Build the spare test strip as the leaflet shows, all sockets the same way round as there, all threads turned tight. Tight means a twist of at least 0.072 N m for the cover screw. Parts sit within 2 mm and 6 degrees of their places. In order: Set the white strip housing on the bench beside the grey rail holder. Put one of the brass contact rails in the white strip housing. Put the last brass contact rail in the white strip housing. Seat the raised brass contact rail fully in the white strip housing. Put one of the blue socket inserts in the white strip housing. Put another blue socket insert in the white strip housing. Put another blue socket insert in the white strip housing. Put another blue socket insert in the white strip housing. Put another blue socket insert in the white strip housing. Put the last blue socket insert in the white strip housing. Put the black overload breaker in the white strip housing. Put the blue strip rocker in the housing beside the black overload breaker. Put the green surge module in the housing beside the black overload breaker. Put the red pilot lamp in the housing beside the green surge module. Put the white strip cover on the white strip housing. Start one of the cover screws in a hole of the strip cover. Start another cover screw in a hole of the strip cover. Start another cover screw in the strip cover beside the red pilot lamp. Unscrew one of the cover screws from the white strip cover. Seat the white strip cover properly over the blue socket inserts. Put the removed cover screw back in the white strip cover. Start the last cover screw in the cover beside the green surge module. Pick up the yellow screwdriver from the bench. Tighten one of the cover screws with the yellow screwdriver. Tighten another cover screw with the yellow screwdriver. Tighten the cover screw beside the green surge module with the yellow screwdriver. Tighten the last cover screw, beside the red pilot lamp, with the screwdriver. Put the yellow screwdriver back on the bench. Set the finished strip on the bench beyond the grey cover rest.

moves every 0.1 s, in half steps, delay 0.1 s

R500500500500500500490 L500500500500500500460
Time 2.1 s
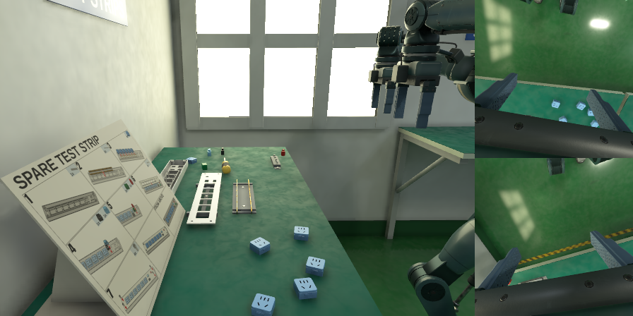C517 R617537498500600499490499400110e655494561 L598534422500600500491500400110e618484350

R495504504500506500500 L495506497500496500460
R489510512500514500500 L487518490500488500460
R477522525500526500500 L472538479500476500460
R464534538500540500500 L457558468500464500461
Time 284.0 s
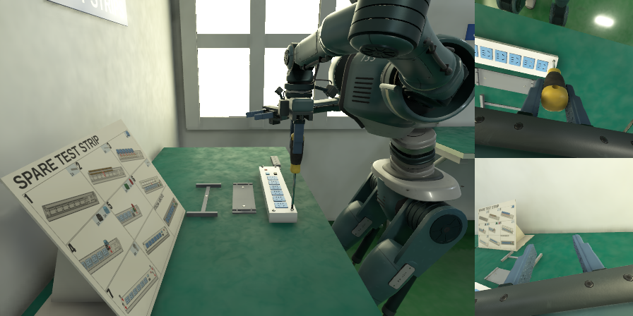C517 R514549542411506455455500589058e633540592 L537553432499600500492499400032e552486360

L500500500500602500500e499510496
L500494500500548500500
L500488500500486500500
L500490500500434500500
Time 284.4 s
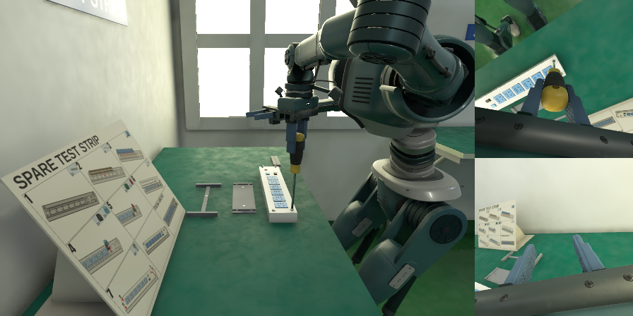C517 R514549542411506455455500589058e633539592 L537553432499600500433499425032e552488359

L500496500500404500500e503486503
L500500500500394500500
L498500501500392500500e502484506
L498500501500392500500
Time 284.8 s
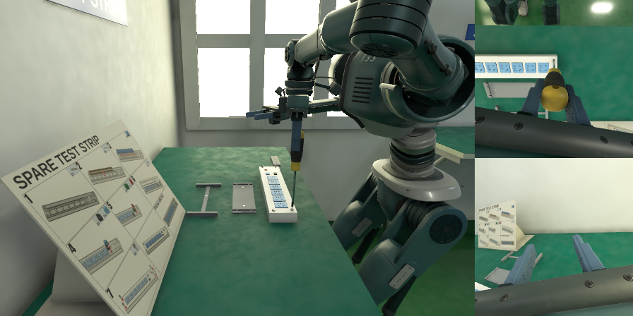C517 R514549542411506455455500589058e633539592 L537551432500600499489499401032e552486359

L498498501500390500500
L498500501500390500500e504484505
L498500501500390500500
L500498500501392502500
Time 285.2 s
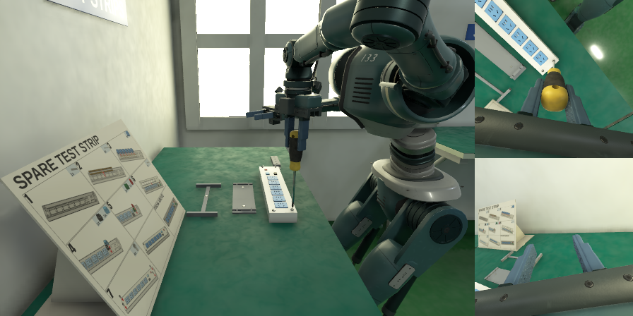C517 R514549542411506455455500589058e633540592 L537551432501600499565499424032e553483361

L500498500501392502500e507482502
L499500498500392500500
L499500498500390500500
L500500500500390500500e507484505
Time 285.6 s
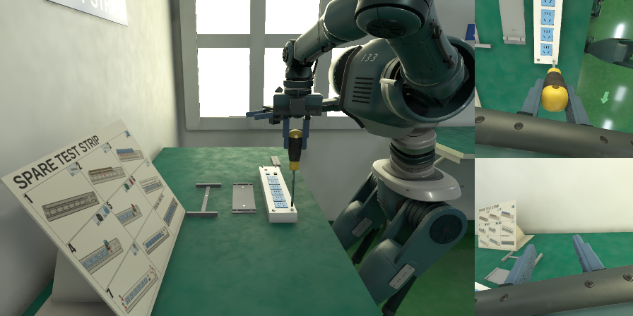C517 R514549542411506455455500589058e633539592 L537551432501600500600499495032e554479361

L500500500500392500500
L499500498500392500500e508480506
L499500498500390500500
L502498499500392500500
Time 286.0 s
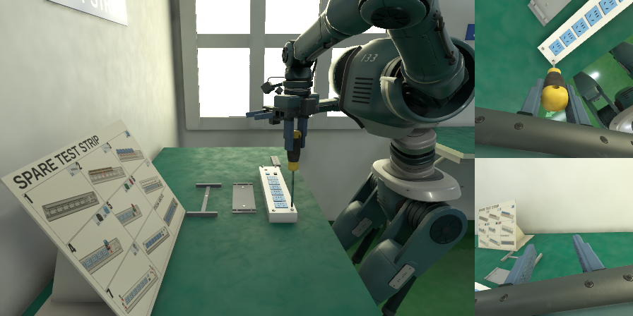C517 R514549542411506455455500589058e633539592 L537551432501600500572499570032e555476362

L502498499500392500500e509480508
L502500499500390500500
L502500499500390500500
L502500499500390500500e509476514
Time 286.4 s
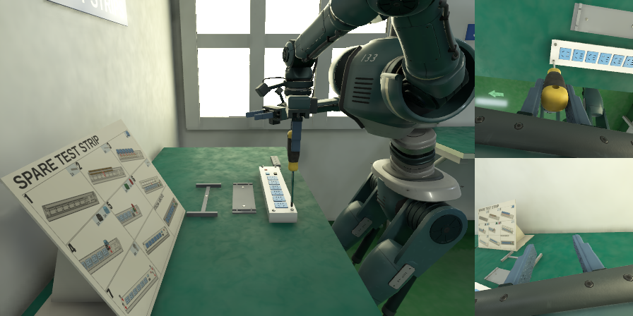C517 R514549542411506455455500589058e633540592 L537551432500600501499499600032e557472363

L500500500500396500500
L500506500500414500500
L500512500500438500500e493508501
L500508500500466500500e490516495
